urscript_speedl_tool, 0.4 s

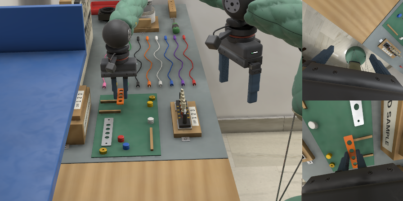R -117 740 1446, 0 100 0, -100 0 -2, 21. L 189 524 1052, 0 100 0, -41 0 91, 110. Camera 790, -1 47 88, 100 2 0

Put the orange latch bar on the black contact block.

speedl(in_tool([0.086, -0.187, -0.099, -0.01, 0.00, 0.00]), a=5) # right
rq_move(222) # right
speedl(in_tool([-0.001, -0.001, 0.000, 0.00, 0.00, 0.00]), a=5) # left
rq_move(0) # left
